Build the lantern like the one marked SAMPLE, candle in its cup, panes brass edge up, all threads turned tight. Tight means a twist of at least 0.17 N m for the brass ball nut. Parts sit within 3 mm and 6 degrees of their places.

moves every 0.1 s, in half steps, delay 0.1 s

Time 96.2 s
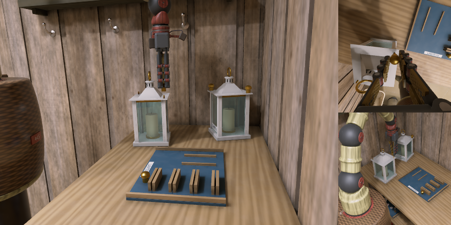C513 R493529501500600500510500401023e417392472

hold
hold
hold
hold
R498504499
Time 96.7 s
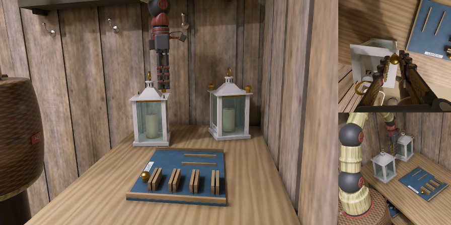C513 R493530501501600500510500400023e417392473

R498512499
R497516498499500502500
R497516496
R497512496
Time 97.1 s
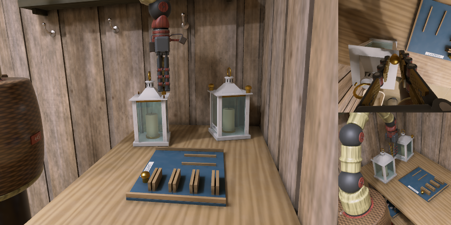C513 R493533501500600500510500400023e418394473

R497512498
hold
hold
hold
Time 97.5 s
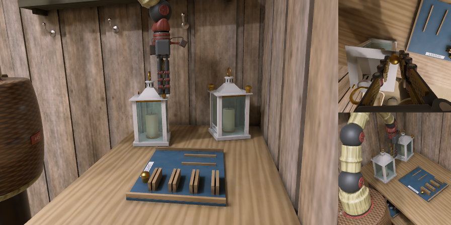C513 R493535501500600500510500400023e419395474

R498502499501524498500
R497502498501550498500
R498502499501580498500
R498502499500598500500
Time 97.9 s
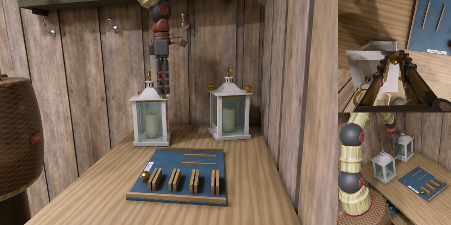C513 R493535501500600500494500400023e419395474

R498502499500610500500
R496502500500614500500
R496502500500614500500
R496502500501614498500
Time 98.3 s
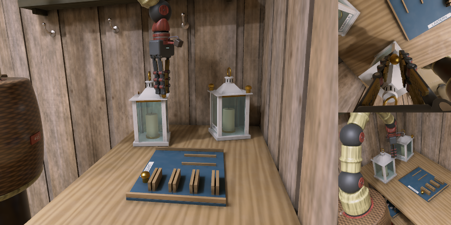C513 R493535501500600500431500428023e420395474

R496502500501614498500
R496502500500614500500
R496502500500612500500
R496502500500612500500
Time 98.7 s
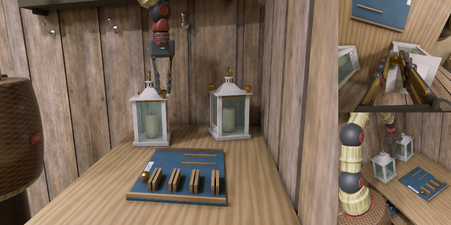C513 R493535501500600500400500498023e419395474

R496500500501614498500
R496500500501614498500
R496500500501614498500
R496500500500614500500
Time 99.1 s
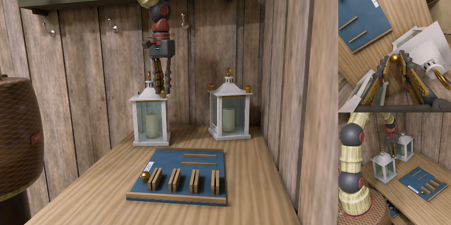C513 R493535501500600499427501568023e419395474

R496500500500614500500
R496500500501614498500
R497500501501614498500
R497500501501614498500
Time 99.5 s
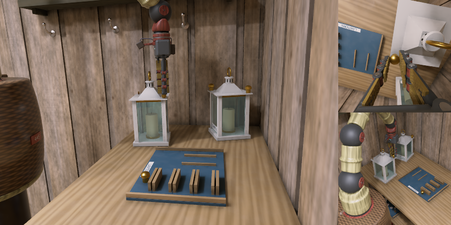C513 R493535501500600499496501600023e419395474

R497500501502612501500
R497500501503612499500
R497500501501614498500
R497500501501614498500
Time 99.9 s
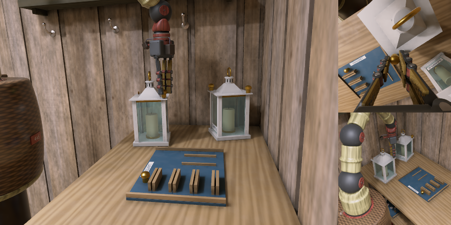C513 R493535500500600499567501575023e419396474

R497500501501614498500
R497500501501614498500
R497500501501614498500
R497500501501614498500
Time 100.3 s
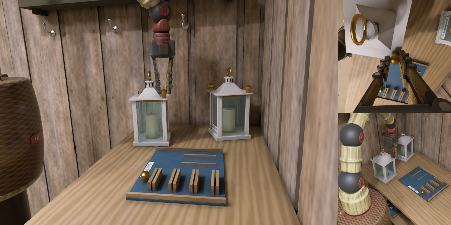C513 R493535501500600499600500506023e419396474

R497500501501614498500
R497500501501608498511
R497500501501586498500
R497500501500558500500
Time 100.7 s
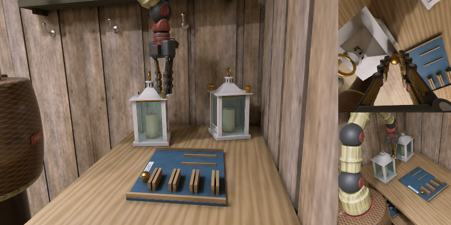C513 R493535501500600500576500435023e419396474

R497500501500530500500
R497500498500512500500
hold
hold
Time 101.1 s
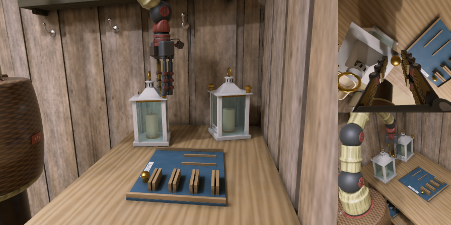C513 R493536501499600500556500417034e420396474

R497494496
hold
hold
hold
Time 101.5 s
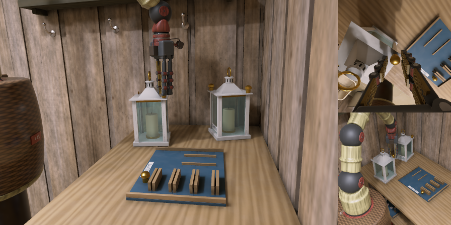C513 R493536501500600500556500417034e419396474

R497496498500478500500
R497496496500450500500
R497496496502420501500
R497496496502402501500
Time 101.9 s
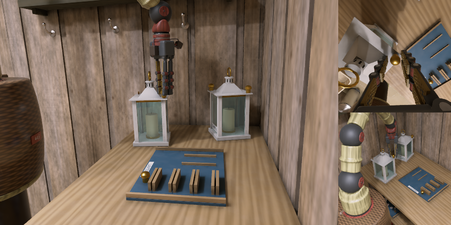C513 R493536501500600499568500426034e419396474

R498496499500392500500
R498496499501388498500
R497496498500388500500
R497496496502388501500
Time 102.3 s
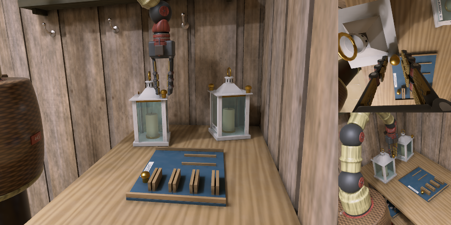C513 R493536501500600500599500489034e419396474

R497496498502388501500
R499498497500390500500
R497498498500390500500
R498496499500388500500
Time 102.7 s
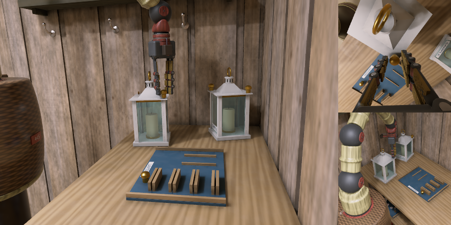C513 R493536501500600500579500561034e419396474

R497496498500388500500
R497496496500388500500
R497496496500388500500
R499496497500388500500
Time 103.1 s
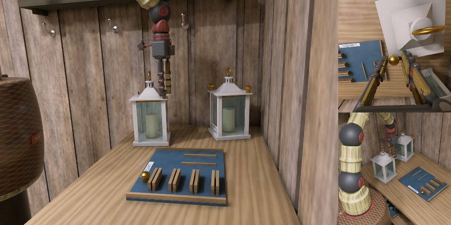C513 R493536501500600500514500599034e419396474

R498496499500390500500
R497496498500390500500
R497496498502388501500
R497496496500388500500
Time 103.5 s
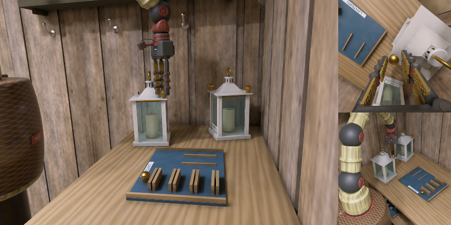C513 R493536501500600500441500581034e419396474

R499496497500388500500
R498496499500388500500
R497496498500388500500
R497496498500390500500
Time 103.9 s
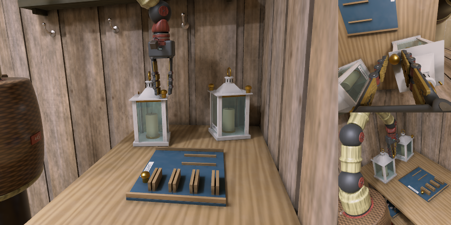C513 R493536501500600500401500516034e419396473

R497496498500390500500
R498496499500388500500
R499498497500388500500
R497498496500392500481
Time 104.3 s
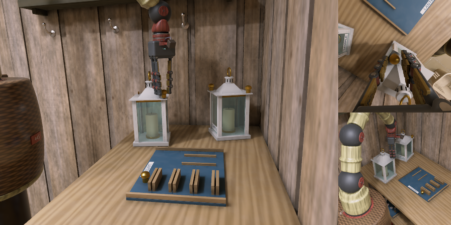C513 R493536501500600500418500443034e419396473

R497496496500416500500
R497496498500442500500
R497496498500472500500
hold
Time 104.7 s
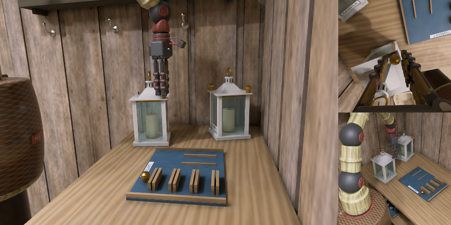C513 R493536501500600500465500406034e419396473

hold
R498496499502500501500
hold
hold
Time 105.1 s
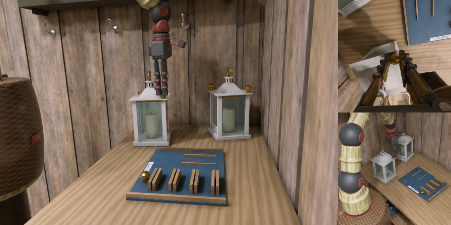C513 R493536501500600500469500405023e419396473

hold
R498496499501522498490
R498496499501550498500
R498496499501580498500
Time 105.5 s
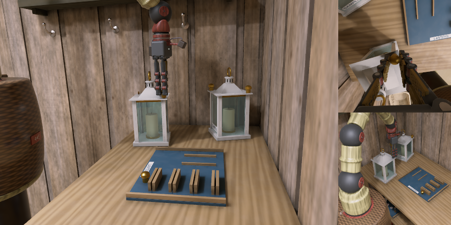C513 R493536501500600500465500406023e419396473

R498496499500598500500
R498496499500608500500
R498496499500612500500
R497496498500612500500
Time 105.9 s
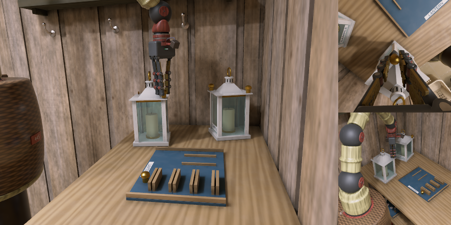C513 R493536501500600500417500445023e419396473

R497496498498612499500
R497496498498612499500
R497496498500612500500
R497496498501612498500
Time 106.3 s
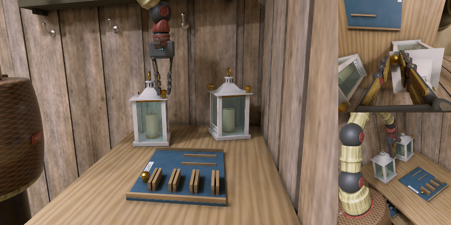C513 R493536501500600500402500519023e419396474

R497494498501612498500
R497494498500612500500
R496494500500610500500
R494494499500610500500
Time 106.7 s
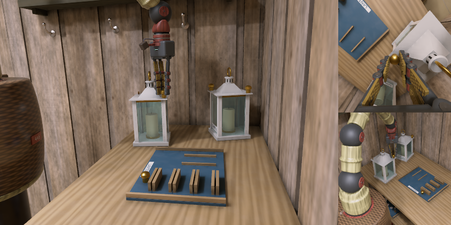C513 R493536501500600500443500582023e419396474

R494494499500612500500
R496494500500612500500
R496494500500612500500
R496494500500612500500
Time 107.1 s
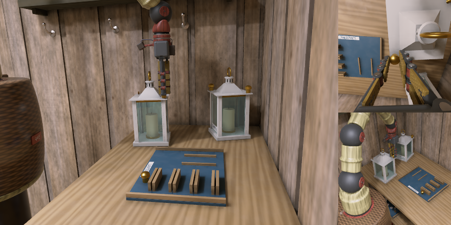C513 R493536500500600500517500599023e419396473

R495494502498612499500
R495494502500612500500
R495494502500612500500
R496494503500612500500
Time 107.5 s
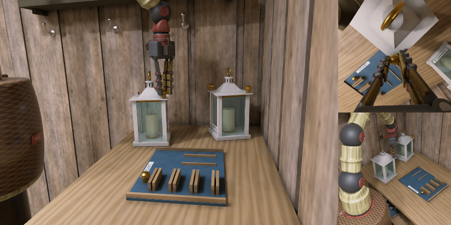C513 R493536500500600499581500559023e419396474

R496494503500612500500
R497494501501610498500
R497494501501610498500
R497494501501612498500
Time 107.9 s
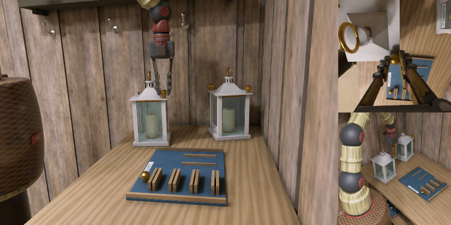C513 R493536500500600499599500486023e419396474

R497494501501608498511
R497494501501586498500
R497494501501558498500
R498496499501528498500
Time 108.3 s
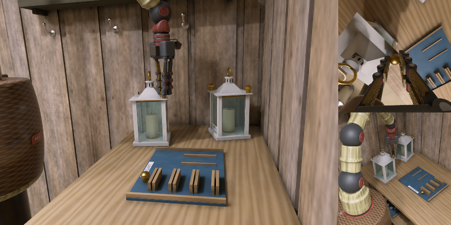C513 R493536501500600500566500425024e419396474

R499498497500510500500
hold
Re516498504
hold
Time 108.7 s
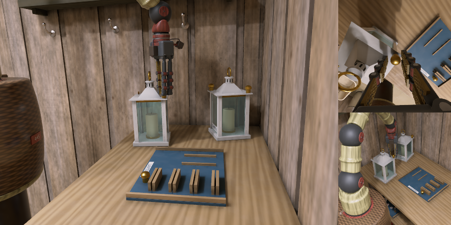C513 R493536501500600500555500417034e419396474

hold
hold
hold
R497496498500476500500
R497496496500450500500
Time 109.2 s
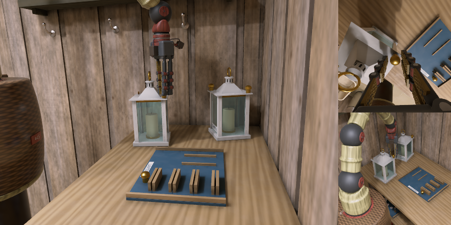C513 R493536501500600500556500417034e420396474

R497496496502422501500
R497496496502402501500
R497496498500392500500
R498496499500388500500
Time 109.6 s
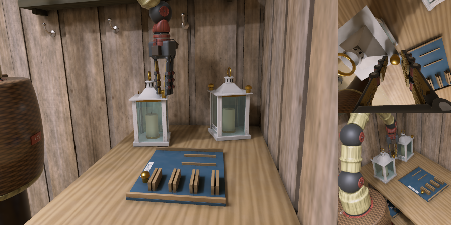C513 R493536501499600500588501452034e420396474

R498496499500388500500
R499496497502388501500
R497498496502388501500
R497496496500388500500
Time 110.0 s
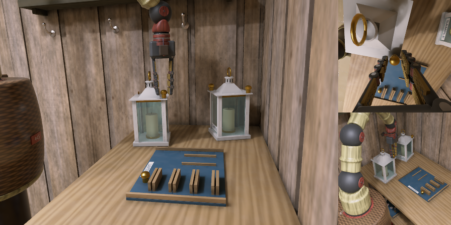C513 R493536501500600500596500527034e420396474

R497496498500390500500
R498496499500390500500
R497498498500388500500
R497496498500388500500
